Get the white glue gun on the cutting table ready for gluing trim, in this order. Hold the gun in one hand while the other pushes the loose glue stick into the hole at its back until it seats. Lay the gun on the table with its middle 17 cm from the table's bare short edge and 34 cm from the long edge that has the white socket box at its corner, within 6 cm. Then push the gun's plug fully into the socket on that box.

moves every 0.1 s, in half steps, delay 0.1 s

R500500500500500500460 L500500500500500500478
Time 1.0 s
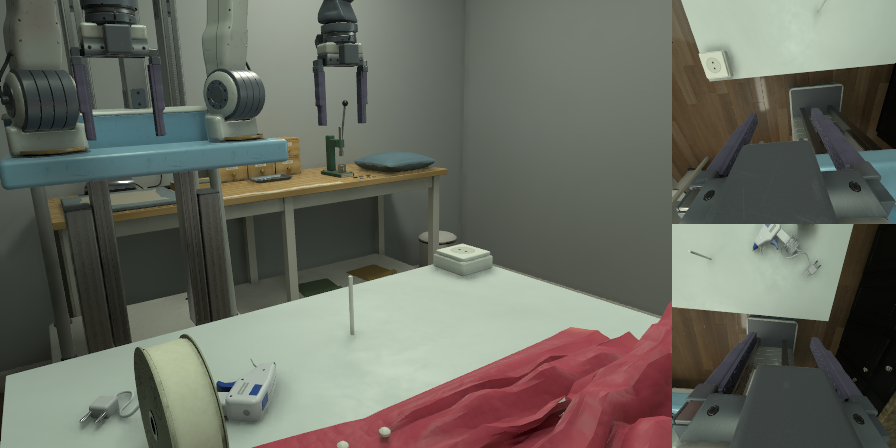C513 R427508426500600500415500448080e380411472 L504509497500600500415500448080e450409530

R507506500500500500460 L501500497500502500500
R518514503499500498461 L503500493500506500500
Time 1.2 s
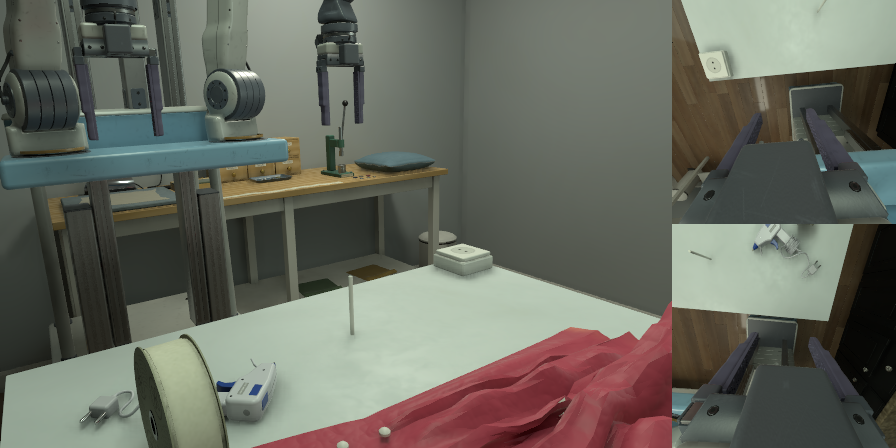C513 R427508426500600500415500448044e380411471 L504509497500600500415500448058e450409530

R543530504496500498500 L506502487500512500500
R566546508493500497500 L511502479500518500500
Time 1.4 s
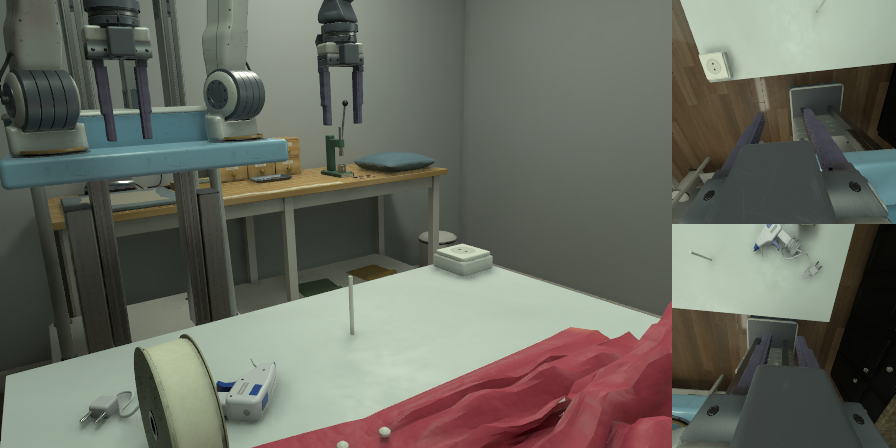C513 R430510427501600499415500448036e381411471 L505509496500600500413500450058e450409529

R589560511492500495500 L514502473500524500500
R602570513491500494500 L516504469500526500500
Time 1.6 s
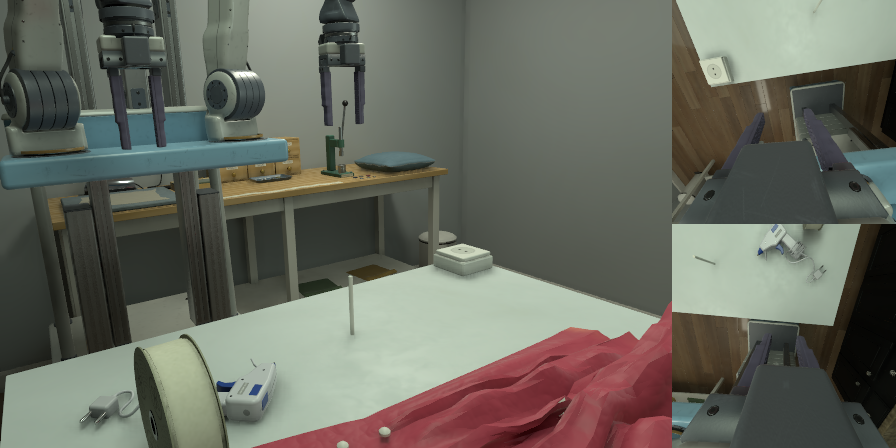C513 R436514427501600497415500448036e386413468 L506509494500600500410500456058e452409528

R607574514491500494500 L518504468500528500500
R610576514491500494500 L518504468500530500500
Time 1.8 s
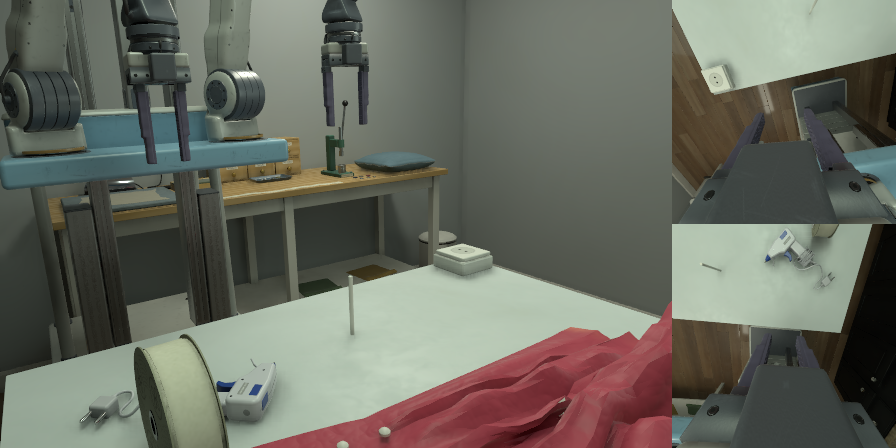C513 R443519428502600495415500448036e389414467 L507509492500600500408500461058e453409527

R610576514491500494500 L518504468500530500500
R610576514490500492500 L517504466500530500500
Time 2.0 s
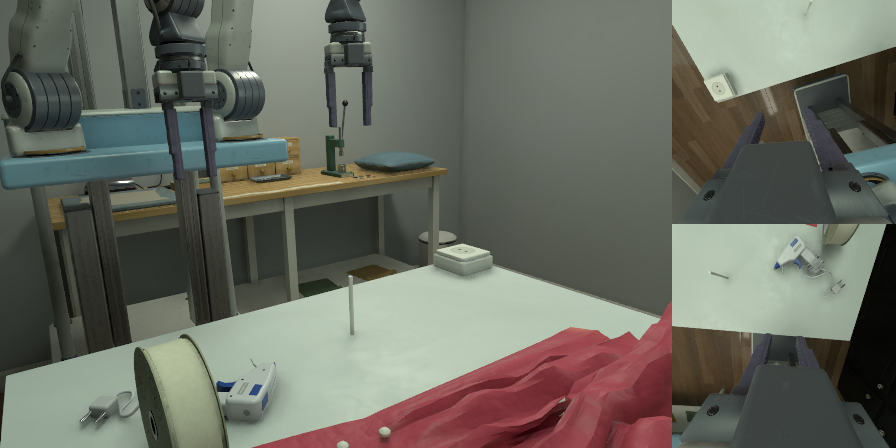C513 R452525429504600493415500448036e397417465 L508510489500600500405500469058e455410526

R610576514490500492500 L517502466500530500500
R609576513490500492500 L517502466500530500500
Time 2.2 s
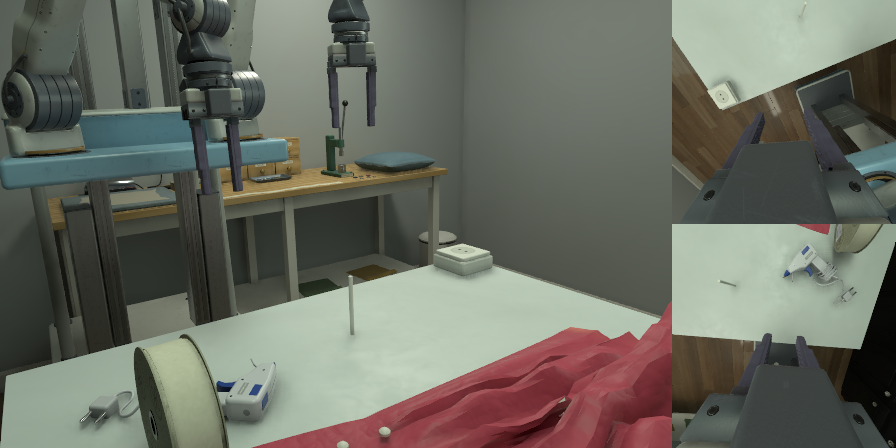C513 R463533431506599490415500448036e408423463 L510510486500600500402500479058e458410523

R609576513491500494500 L518502468500528500500
R609576513491500494500 L517504466500528500500
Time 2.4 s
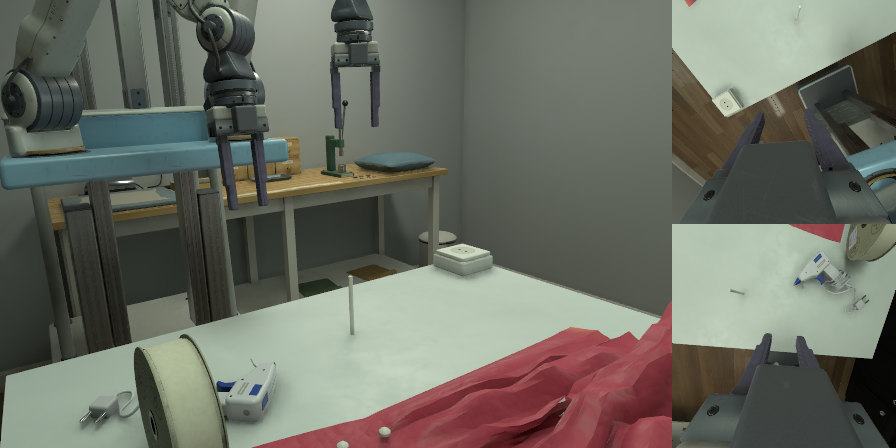C513 R472539432508599487415500448036e416428462 L512510483500600500401500487058e460411521

R610576514491500494500 L517504466500530500500
R610576514490500492500 L517504466498530501500
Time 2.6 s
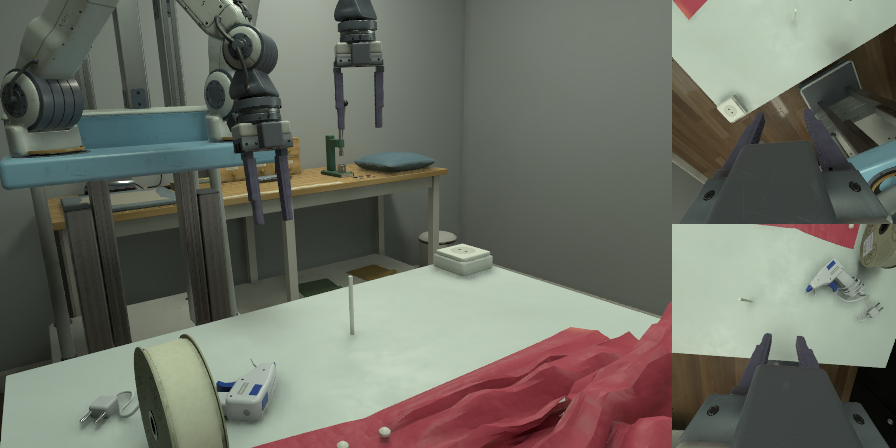C513 R481545433509598485415500448036e423435462 L513511481500600501400500495058e462412519

R607574514490500492500 L518504468498530501500
R604572513491500494500 L518504468500528500500
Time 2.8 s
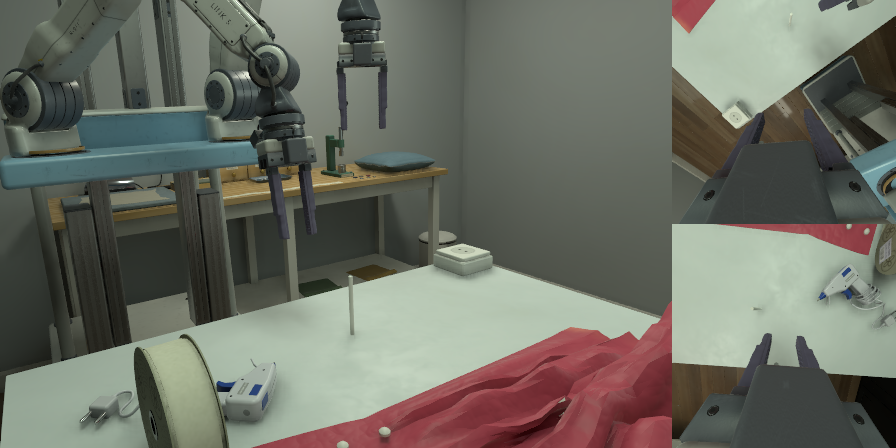C513 R490551434511598482414500448036e429442463 L514511478500600500400500504058e464412518

R589562511492498495500 L514504473500524500500
R569548509492498495500 L511502479499518498500
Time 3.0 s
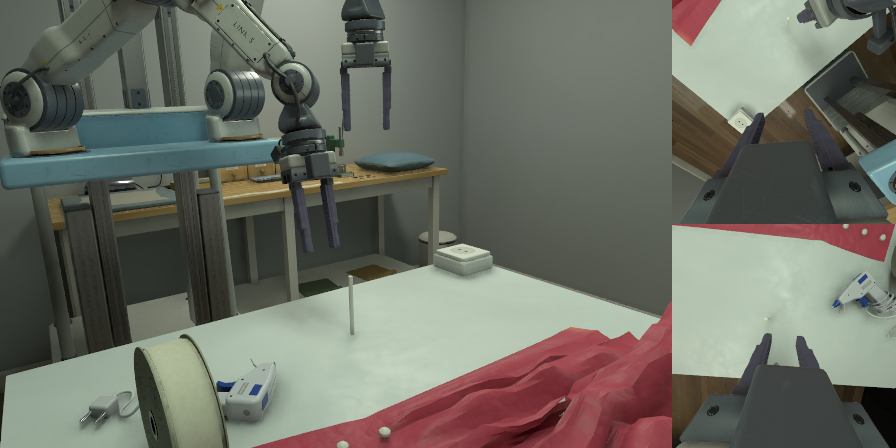C513 R498557435512597480415500448036e435449464 L516511475500600500401500512058e466413516

R544530506 L506500487499512498500
hold
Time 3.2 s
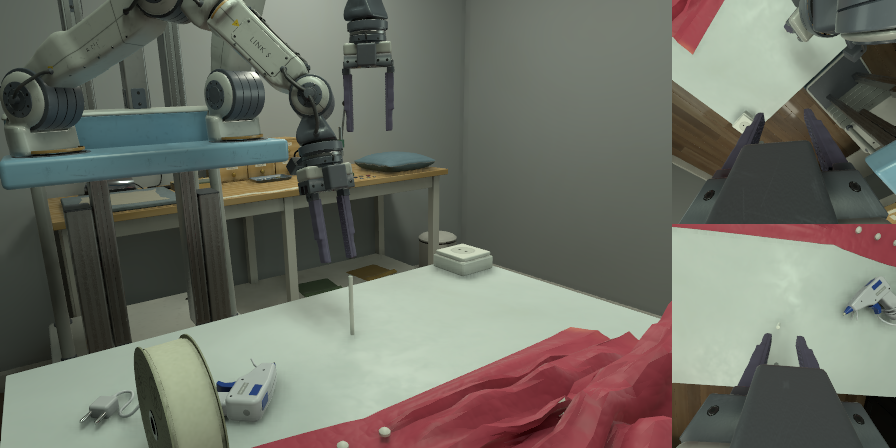C513 R502560435513597478415500448036e438454465 L516511474500600500401500516058e466413515

L502500496500502500500
hold
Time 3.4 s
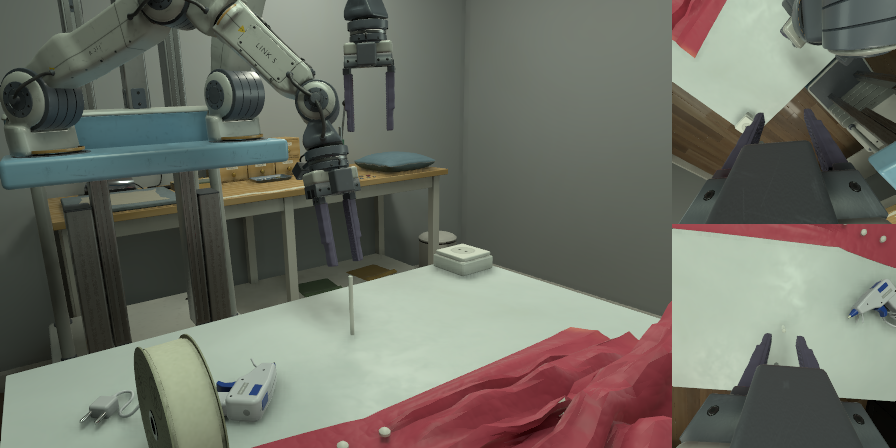C513 R503561436513597478415500447036e438455465 L517511474500600500401500517058e466413515

L500500500
hold
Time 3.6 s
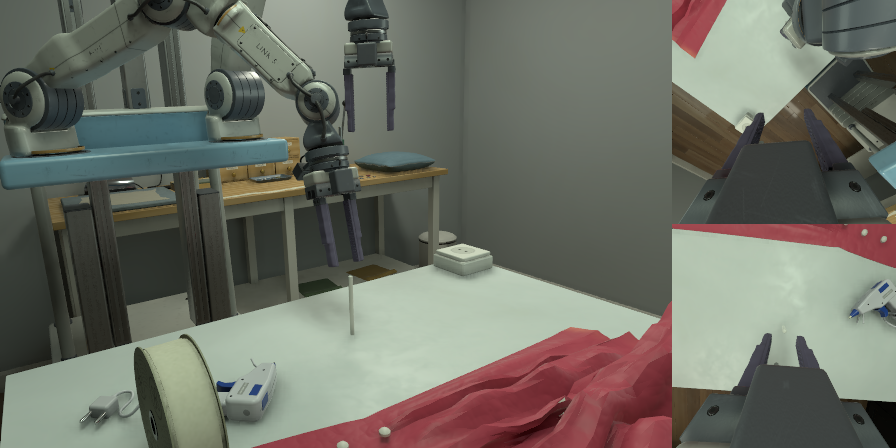C513 R503561436514597478415500447036e438455465 L517511474500600500401500517058e467413515

R499502498500502500490
R502512496
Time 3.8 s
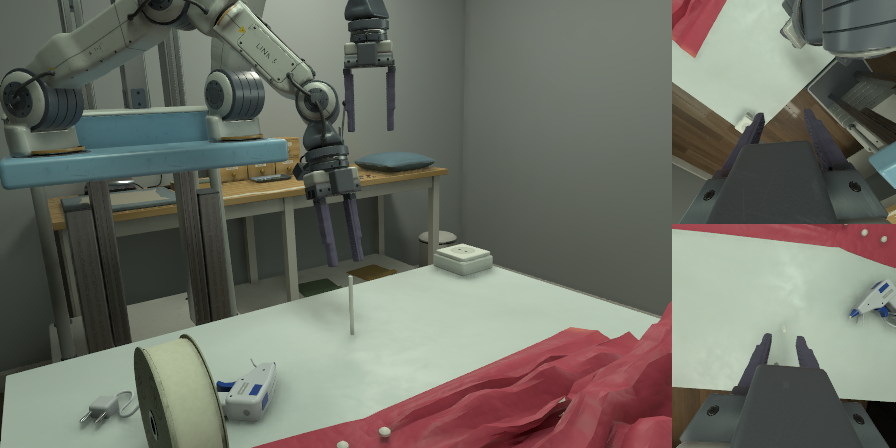C513 R503561436514597478415500448025e438455465 L517511474500600500401500517058e467413515

R503524493
R505540490
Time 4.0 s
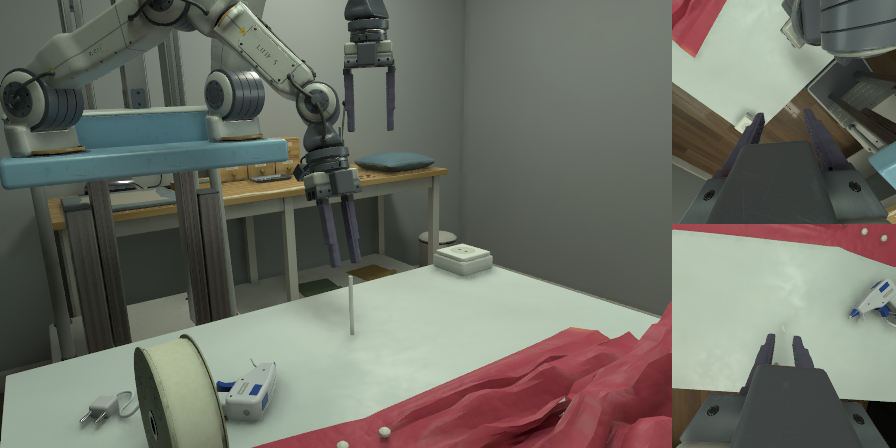C513 R503562435513597478415500448026e439456465 L517511474500600500401500517058e467413515

R506550487
R507550489
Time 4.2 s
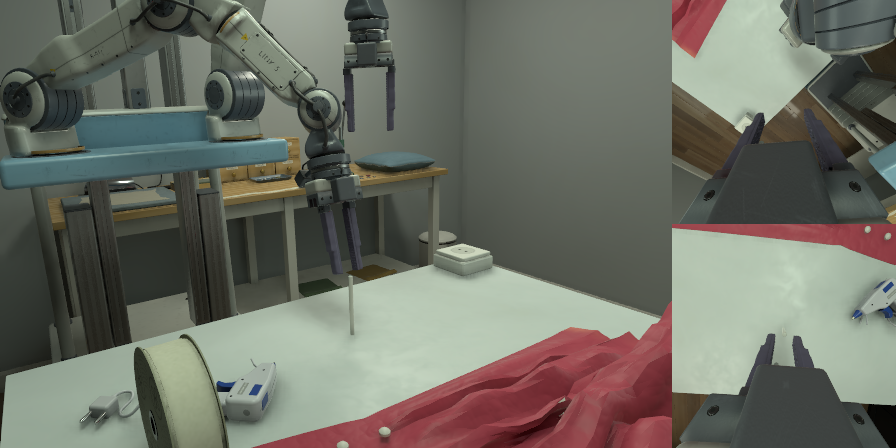C513 R504566434513597478414500448026e440459464 L517511474500600500401500517058e466413515

R506542491
R506530494
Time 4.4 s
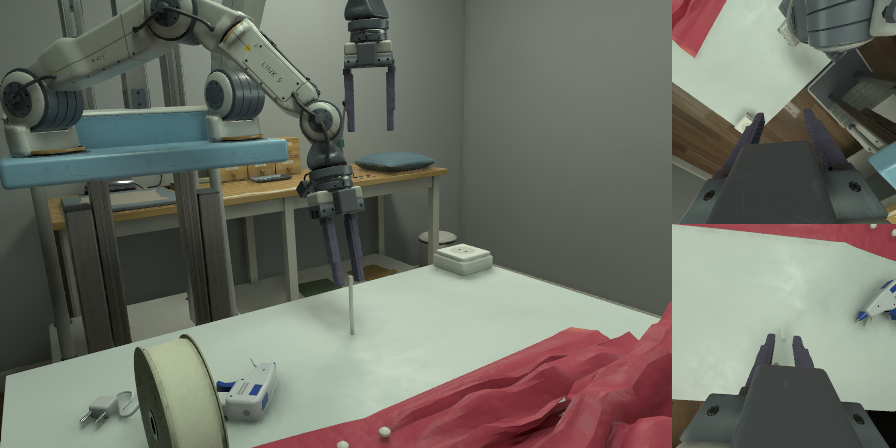C513 R504570433513597478414500448026e441462463 L517511474500600500401500517058e466413515

R504522495
hold
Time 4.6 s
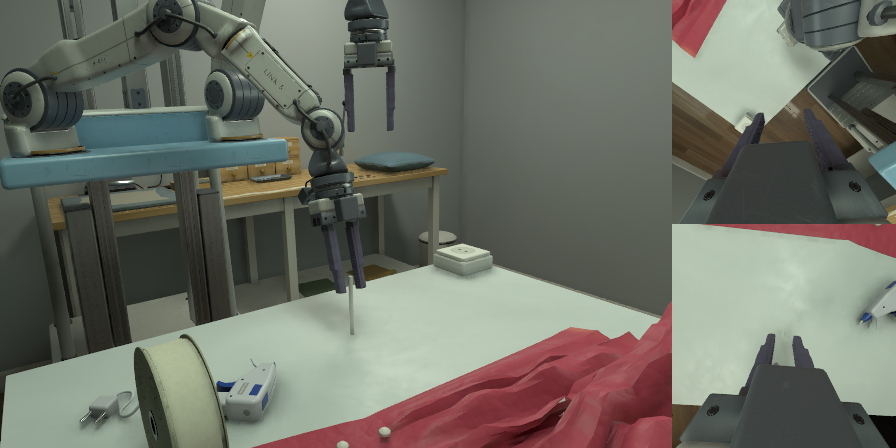C513 R505572433513597478414500448026e442464463 L517511474500600500401500517058e466413515

hold
hold
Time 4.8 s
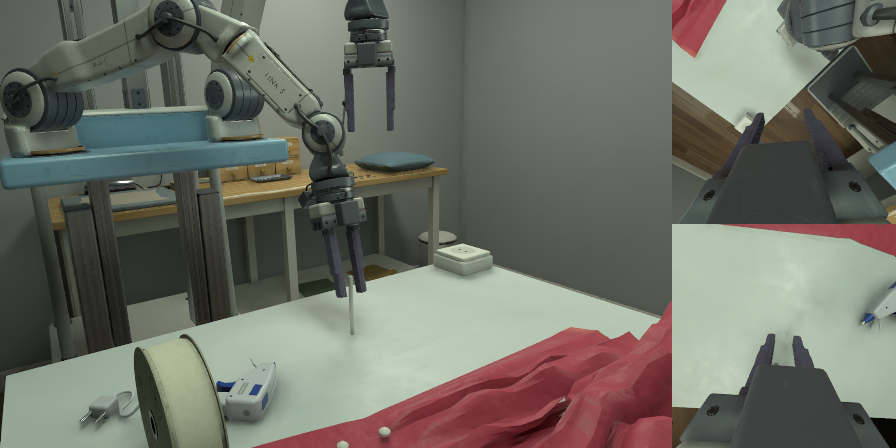C513 R505573433513597478414500448026e442465463 L517511474500600500401500517058e466413515

R500500500500500500474
hold
